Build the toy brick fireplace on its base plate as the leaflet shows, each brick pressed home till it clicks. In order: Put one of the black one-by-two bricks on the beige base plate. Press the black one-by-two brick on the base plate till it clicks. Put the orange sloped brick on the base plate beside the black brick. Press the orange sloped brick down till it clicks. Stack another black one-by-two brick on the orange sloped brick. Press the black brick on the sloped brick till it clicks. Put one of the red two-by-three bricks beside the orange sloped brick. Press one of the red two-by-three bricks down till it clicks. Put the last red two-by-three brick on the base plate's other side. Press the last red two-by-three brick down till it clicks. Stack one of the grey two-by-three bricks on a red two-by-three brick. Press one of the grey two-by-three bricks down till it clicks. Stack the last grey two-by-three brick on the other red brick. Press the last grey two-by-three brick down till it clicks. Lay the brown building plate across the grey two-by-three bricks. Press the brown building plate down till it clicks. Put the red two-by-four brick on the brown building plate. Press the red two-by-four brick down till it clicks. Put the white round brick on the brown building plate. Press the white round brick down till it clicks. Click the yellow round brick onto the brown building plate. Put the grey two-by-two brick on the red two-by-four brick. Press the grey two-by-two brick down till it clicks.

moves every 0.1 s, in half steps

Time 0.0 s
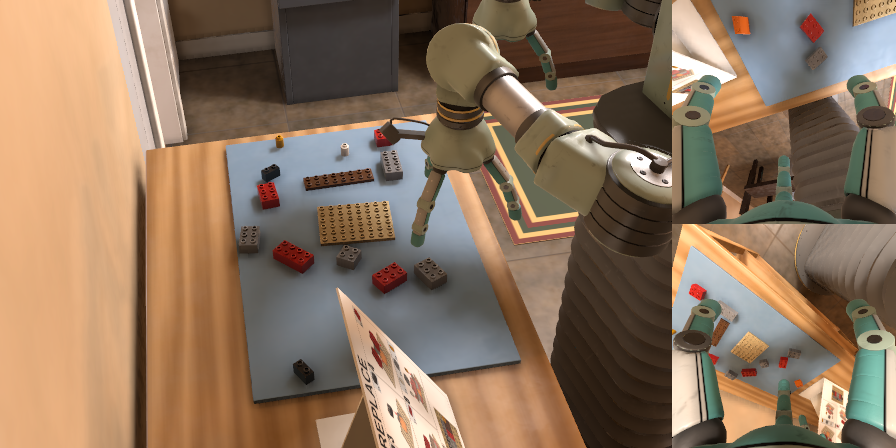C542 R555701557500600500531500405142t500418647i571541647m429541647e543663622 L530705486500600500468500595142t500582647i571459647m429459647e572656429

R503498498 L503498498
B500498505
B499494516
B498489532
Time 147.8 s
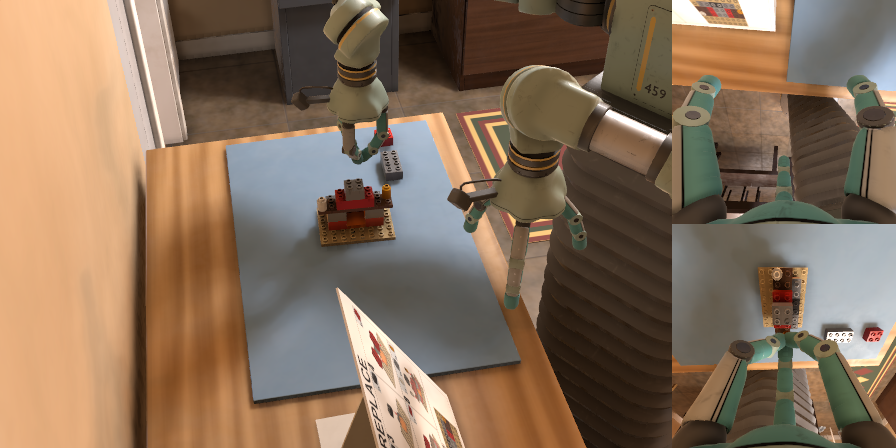C542 R500724543499600500541500591000t500495646i506504646m496504646e508672613 L549705461500600500431500572142t500582647i571459647m429459647e611656427

R579424521t500462501i533519500m467517501
R575430521i531519502
R561446518t500473501i527516502m472516502
R544460512i513508500
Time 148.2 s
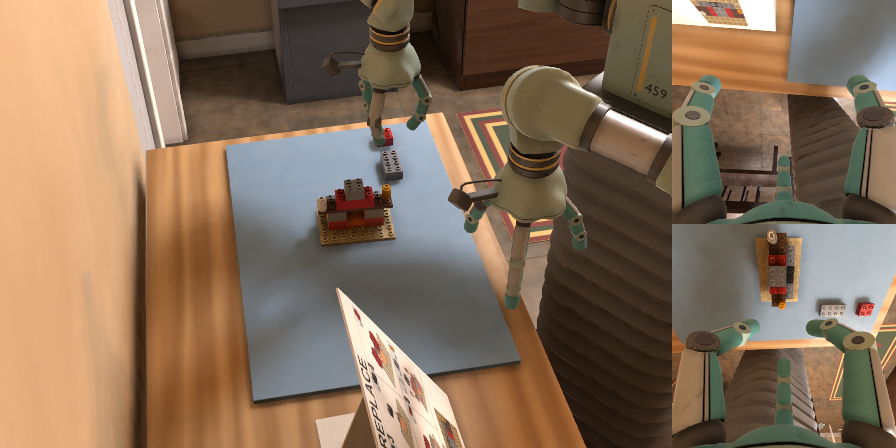C542 R512713547499600500541501591065t500458647i535520647m466520647e510668616 L549705461500600500431500572142t500582647i571459647m429459647e611656427

R526476506
hold
hold
hold
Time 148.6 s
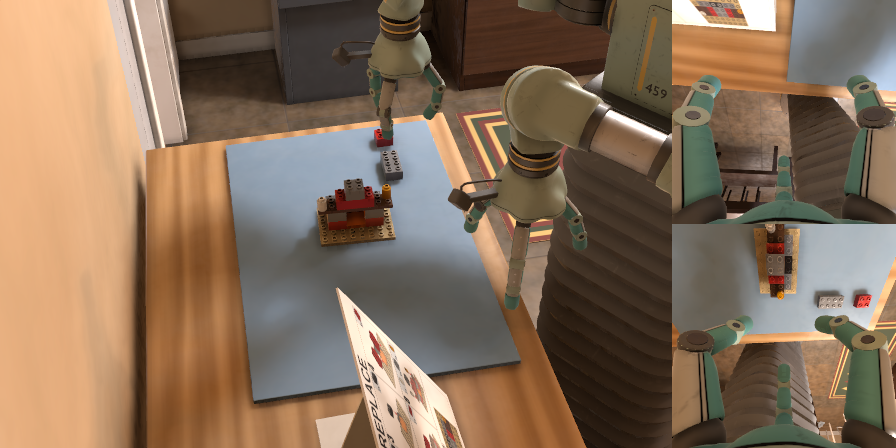C542 R515710547500600500541500591079t500452647i541524647m459524647e510667616 L549705461500600500431500572142t500582647i571459647m429459647e611656427

R503498501
hold
hold
hold
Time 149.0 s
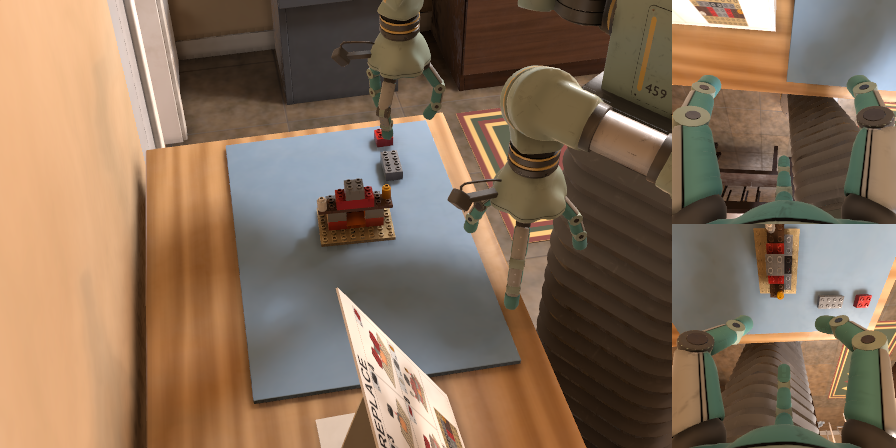C542 R515710548500600500541500591079t500452647i541524647m459524647e510667616 L549705461500600500431500572142t500582647i571459647m429459647e611656427

hold
hold
hold
hold
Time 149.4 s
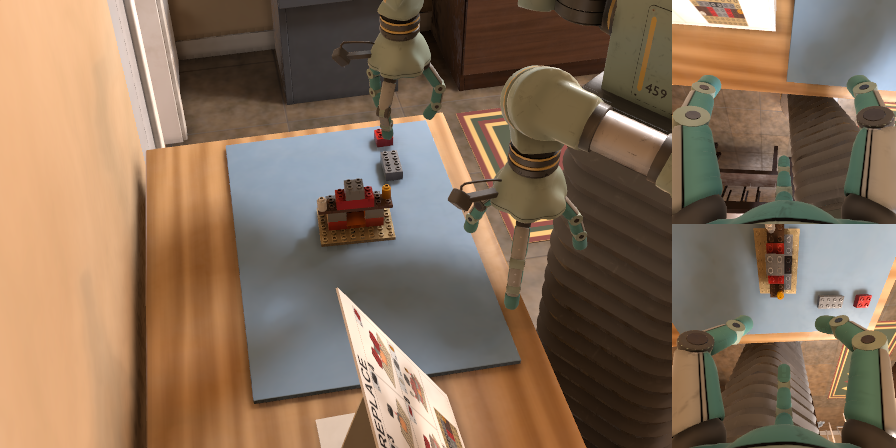C542 R515710548500600500541500591079t500452647i541524647m459524647e510667616 L549705461500600500431500572142t500582647i571459647m429459647e611656427

done
